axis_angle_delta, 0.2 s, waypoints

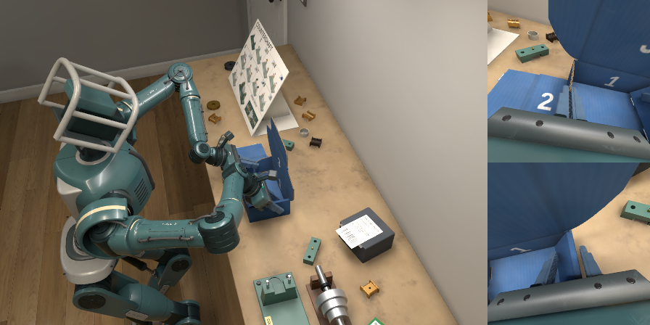R 533 -96 45, 60 -3 -80, -2 -100 2, 41. L 507 103 46, 87 -2 -50, -1 -100 1, 2. Base. Camera 282 -1058 1203, 11 71 -69, 97 -22 -7

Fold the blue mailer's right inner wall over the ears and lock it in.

right position: 0.0 -0.6 0.0; rotation: 0.67 -0.08 -0.74 0.2; gripper: 0.1
left position: 0.0 0.1 -0.1; rotation: -0.25 0.79 0.55 0.9; gripper: 0.0
base: 0.0 0.1 0.0
